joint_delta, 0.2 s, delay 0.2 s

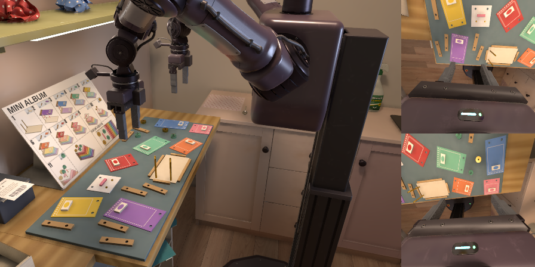R joints 133 42 -126 116 -72 25 -23, 439 -199 251, -1 0 -100, 0 -100 0, 110. L joints 138 41 -133 117 -67 27 -21, 436 201 253, 0 0 -100, 0 -100 0, 60. Torso joints 790. Base. Camera 57 849 615, 24 -86 -46, -96 -28 2

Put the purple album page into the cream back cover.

R504504502510498499506500 L505506501510498498503500 B538478532
